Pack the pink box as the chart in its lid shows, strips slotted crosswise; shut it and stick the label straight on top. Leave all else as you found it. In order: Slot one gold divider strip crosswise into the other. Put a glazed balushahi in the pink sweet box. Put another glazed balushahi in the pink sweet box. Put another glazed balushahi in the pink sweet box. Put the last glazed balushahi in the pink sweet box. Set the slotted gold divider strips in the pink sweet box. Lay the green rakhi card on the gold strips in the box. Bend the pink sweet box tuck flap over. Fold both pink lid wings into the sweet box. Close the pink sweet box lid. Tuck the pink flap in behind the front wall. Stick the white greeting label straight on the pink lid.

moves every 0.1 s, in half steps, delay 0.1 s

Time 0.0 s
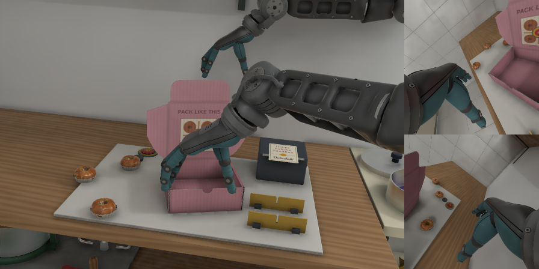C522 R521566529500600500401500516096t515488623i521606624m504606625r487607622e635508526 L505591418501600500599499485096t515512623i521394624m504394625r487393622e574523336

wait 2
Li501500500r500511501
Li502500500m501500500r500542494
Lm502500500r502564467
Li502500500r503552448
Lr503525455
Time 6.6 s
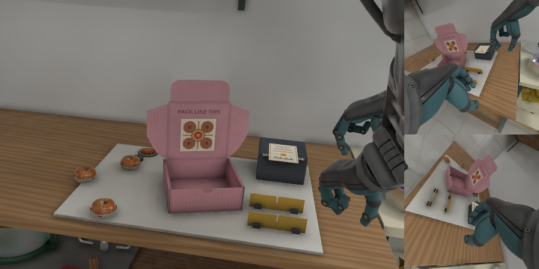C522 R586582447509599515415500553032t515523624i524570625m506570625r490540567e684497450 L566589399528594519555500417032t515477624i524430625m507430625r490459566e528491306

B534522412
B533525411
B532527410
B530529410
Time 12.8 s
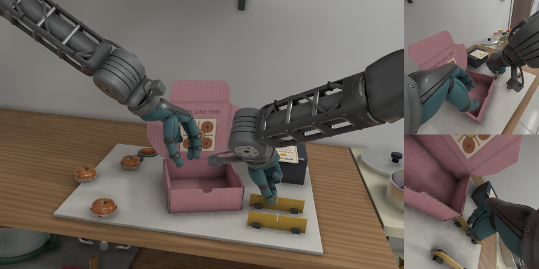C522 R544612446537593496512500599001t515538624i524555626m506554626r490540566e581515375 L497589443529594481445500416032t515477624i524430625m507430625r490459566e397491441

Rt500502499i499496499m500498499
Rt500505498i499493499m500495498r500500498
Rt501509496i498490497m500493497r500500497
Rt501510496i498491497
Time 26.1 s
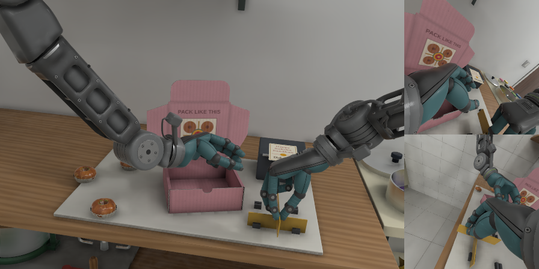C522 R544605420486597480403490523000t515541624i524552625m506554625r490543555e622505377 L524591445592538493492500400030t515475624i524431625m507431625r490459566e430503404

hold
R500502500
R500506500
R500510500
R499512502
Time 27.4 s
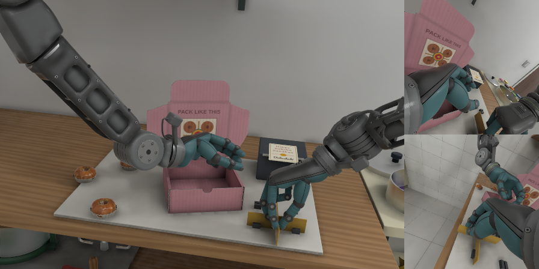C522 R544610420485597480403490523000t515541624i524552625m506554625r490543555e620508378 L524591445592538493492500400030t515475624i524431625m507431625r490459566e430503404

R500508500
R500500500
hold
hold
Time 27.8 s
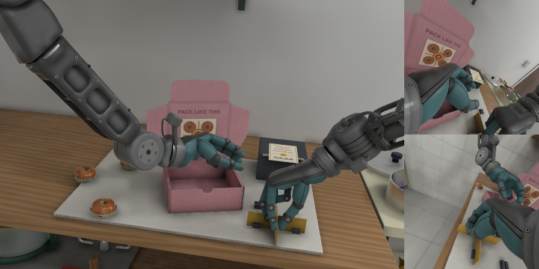C522 R544611421485597480403490523000t515541624i524552625m506554625r490543555e620508379 L524591445592538493492500400030t515475624i524431625m507431625r490459566e430503404

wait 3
Li500499500
Lt500505501i500493501m499505497
Lt500514502i497481502m498517485
Lt500526501i496475501m499525467
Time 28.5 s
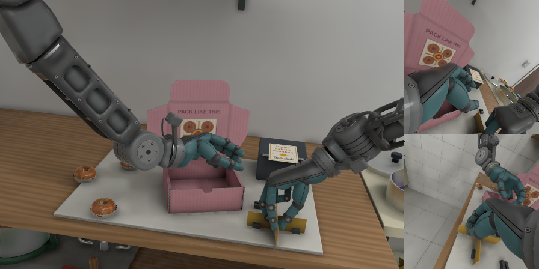C522 R543611421485597480403490523000t515541624i524552625m506554625r490543555e620508379 L524591445592538493492500400033t515478625i524427626m506434623r490459566e430503404

Lt500529499i495475499m501519458
Li495482497
Lt500511498i495490497m501501482
Lt500506498i497495498m500500492
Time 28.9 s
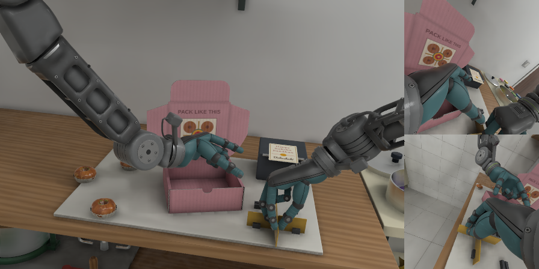C522 R544611421485597480403490523000t515541624i524552625m506554625r490543555e620508379 L524591445592538493492500400066t515508624i518397625m506456580r490459566e430503404

Lm500500496
hold
hold
hold
hold
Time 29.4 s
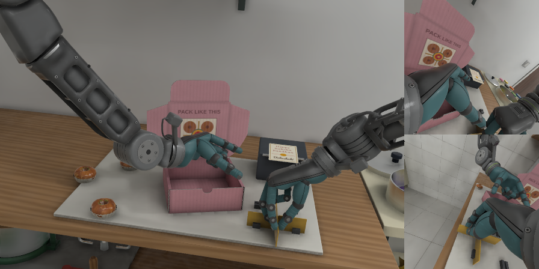C522 R544611421485597480403490523000t515541624i524552625m506554625r490543555e620508379 L524591445592538493492500400071t515512623i516396624m506456575r490459566e430503404

hold
Rm500496499
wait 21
Rt502510497i499495498 L456500504504508506500t500494502i499503501
Rt501504499i499498499m500499499 L412498510508516512500t500482502i499512501
Rt500499500i500501500m500501500 L383498515510520518500t500483501
R500496500t500497500i500503500m500503500 L388496515512520517500i500511500
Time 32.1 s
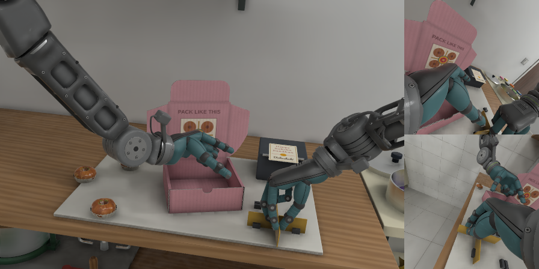C522 R544611421485597480403490523000t515540624i524553625m506554625r490543555e620508379 L515591445590542489487502401063t515506624i515400626m506456575r490459566e423500407

R503478499t500495500i500505500m500505500 L391496512510520516500t500492499i500510499
R500454500t500492500i500509500m500507500r500498504 L389498513510520516500t500497500i500505500m500500499r500500499
R496430505502504501500i500507500m500505500r500497506 L389498511510518516500t500492500i500507500m500500497r500500497
R495420511505510504500r500497507 L391500512510518516500t500497500i500502500m500501500r500501500
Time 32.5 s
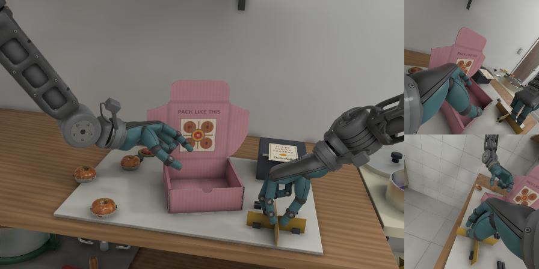C522 R543606421485597480403490523008t515536624i524558625m506560625r490543556e622506377 L492591448582554480472507404041t515492624i515415625m506456574r490459566e407491416

R485430524509522515500r500499506 L392498515510520516500t500493500i501506500m500500499r500500499e454456538
R477450540512534521500r500500505 L396498525511522518500t500501500i501500500m500500502r500500502
R481464551514542522500 L413498551511522518500r500500501
R491468553514546517500 L434498578511522518500i500498500m500500501
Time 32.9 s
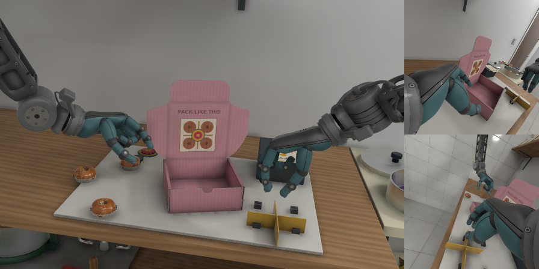C522 R541592426474596488409480536016t515531624i524562625m506562625r490540564e625499372 L469591451572565474458510410034t515486624i515419625m506457573r490460565e397482424

R508472554512548512500 L459498600511522518500
R516476551507550508500e498482479 L477498608511522518500
R529484548505550502500 L496500610511522518500
R539488544505552498500 L515504608511522518500
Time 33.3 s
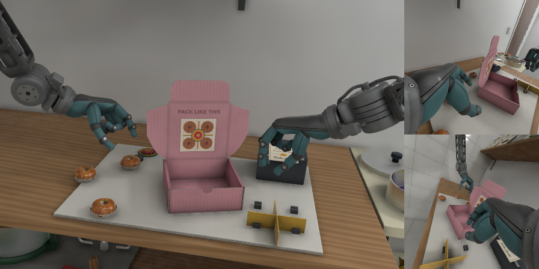C522 R541586437465593506428468562016t515531624i524562625m506562625r490540566e625496368 L459591470558575469443511419037t515489624i515417625m506456574r490460566e390478440

R549494533501550494500e464478457 L549508586511522518500
R556502526495548491500e412476429 L579514563511522518500
R559508511492544490500e368474418 L590516539510518516500
R555512499491538487500 L585514530509516513500
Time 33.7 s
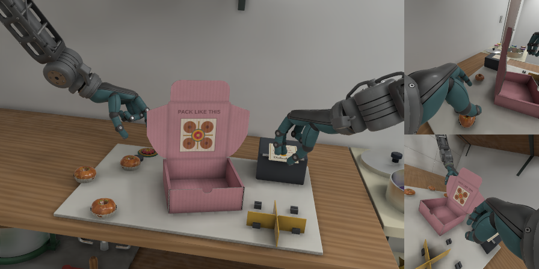C522 R551585446472594518453470583016t515531624i524562625m506562625r490540566e616492359 L467593488542584467429508430037t515489624i515417625m506456574r490460566e391481457

R550512492489532486500 L576512521508514510500
R539510491490522489500 L560508518507510508500
R529510489491516491500e440488488 L542506510504506506500
R525510489493512492500e485492495 L536506508502506505500
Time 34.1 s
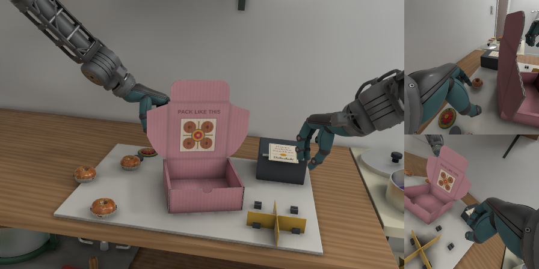C522 R561587445484597516471480594016t515531624i524562625m506562625r490540566e590487349 L482596493533589469422507438037t515489624i515417625m506456574r490460566e395487469

R524508491493514492500e510494498 L535506509502506505500
R522508490492512494500e521496498 L535506509504506506500
R520506494494512495500e522496499 L535506509505506504500
R515504496495510496500e513498500 L542506510505508504500
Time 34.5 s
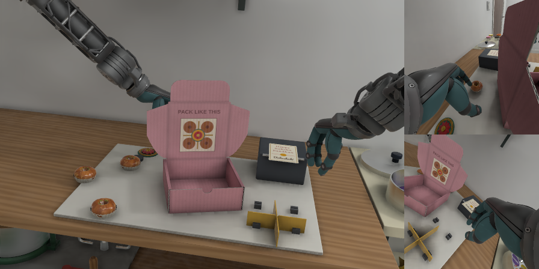C522 R567589442490599512479487597016t515531624i524562625m506562625r490540566e590485348 L489597495528591470419505441037t515489624i515417625m506456574r490460566e399488478

R507502499e504500500 L544508509504508506500
Re498500499 L544510514503510508500
L544510514503510508500
L538510513505508509500
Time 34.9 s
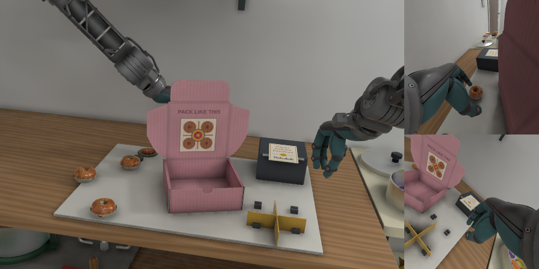C522 R569590442492599510483489598016t515531624i524562625m506562625r490540566e592485348 L498599497522593471416503446037t515489624i515417625m506456574r490460566e406489492

L522506505
R500500500
hold
hold
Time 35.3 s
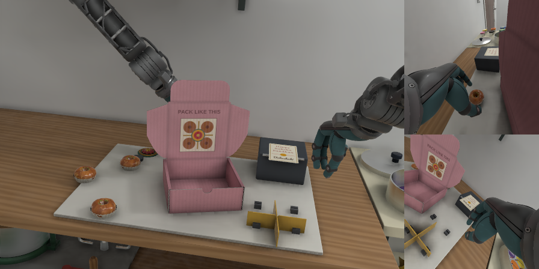C522 R569590442492599510483489598016t515531624i524562625m506562625r490540566e591485348 L503600499518594472414501449037t515489624i515417625m506456574r490460566e413488502

L512518503500502500500
L523536508502502501500
L531544510501502503500
L527540508501500503500
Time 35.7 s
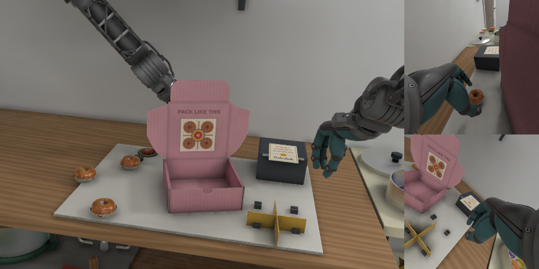C522 R569590442492599510483489598016t515531624i524562625m506562625r490540566e592485348 L505604499517595472414501449037t515489624i515417625m506457574r490460566e416491502

L517528506
L508514502502500501500
L501504503
L501500503
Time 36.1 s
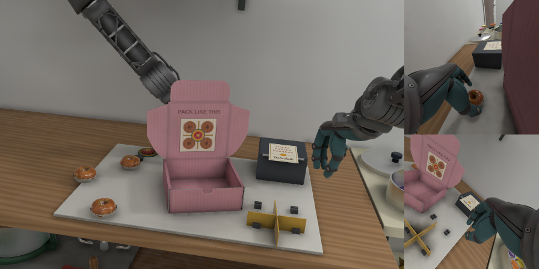C522 R569590442492599510483489598016t515531624i524562625m506562625r490540566e591485348 L508610500516595473414500449037t515489624i515417625m506457574r490460566e421496502

hold
hold
L500500500t500505500i500496500
L500504500
L498508499t500504500
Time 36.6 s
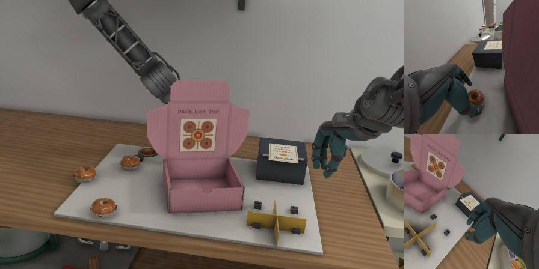C522 R569590442492599510483489598016t515531624i524562625m506562625r490540566e592485348 L509610501516595473414500450040t515491624i515415625m506457574r490460566e421496502

L498512499
L497512501
L499512502
L500510500
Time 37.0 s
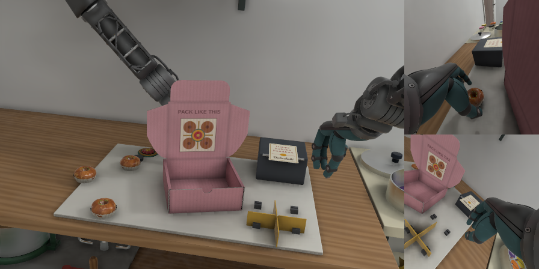C522 R569590442492599510483489598016t515531624i524562625m506562625r490540566e592485348 L508612501516595473414500449044t515494624i515413625m506457574r490460566e422498500

L501512498
L500510500
L500510500
L499510502
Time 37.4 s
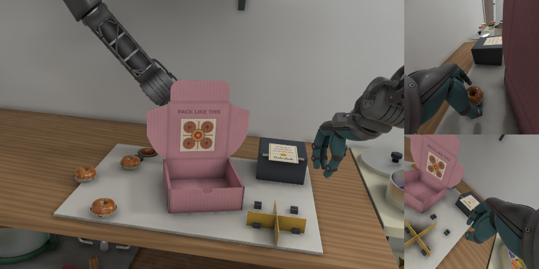C522 R569590442492599510483489598016t515531624i524562625m506562625r490540566e592485348 L508614501516595473414500450044t515494624i515413625m506457574r490460566e422500499

L499512502
L500512500
L501512498
L502510501
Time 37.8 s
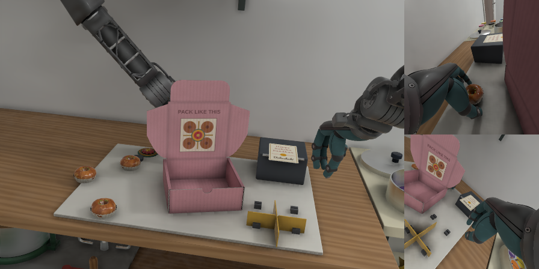C522 R569590442492599510483489598016t515531624i524562625m506562625r490540566e592485348 L508617501516595473414500450044t515494624i515413625m506457574r490460566e423502497

L500500500
hold
Lt499499500
hold
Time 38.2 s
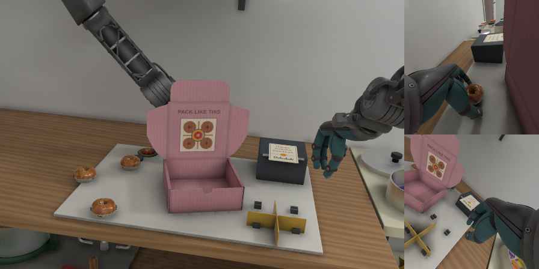C522 R569590442492599510483489598016t515531624i524562625m506562625r490540566e592485348 L508617501516595473414500450044t515494624i515413625m506457574r490460566e423502497

hold
hold
hold
L501498498t500499500
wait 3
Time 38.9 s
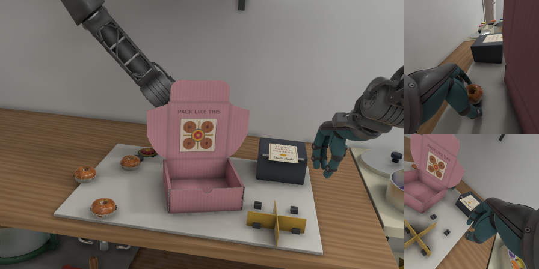C522 R569590442492599510483489598016t515531624i524562625m506562625r490540566e592485348 L508617501516595473414500450044t515494624i515413625m506457574r490460566e423502497

Lt500495500i500505500
hold
Lt500495500i500505500
Lt500496500i500505500
Lt500496500i500505500
Lt500496500i500505500
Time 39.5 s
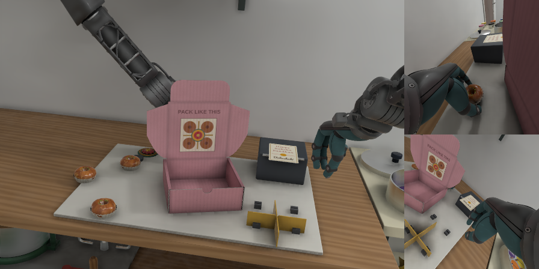C522 R569590442492599510483489598016t515531624i524562625m506562625r490540566e592485348 L508617501516595473414500450035t515488624i515419625m506457574r490460566e423502497

Lt500496500i500501500
Lt500497500i500503500m500500499r500500499
Lt500496500i500505500m500500497r500500497
Li500507500
Lt500495500m500500497r500500497
Lt501494499m500500497r500500497
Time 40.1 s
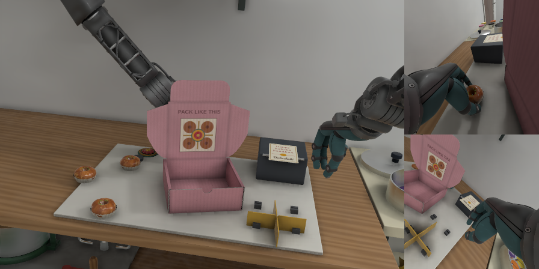C522 R569590442492599510483489598016t515531624i524562625m506562625r490540566e592485348 L508617501516595473414500450031t515486624i515423626m506456572r490460564e423502497

Lt501493499m500500497
Li501505499m500500497r500499498
hold
hold
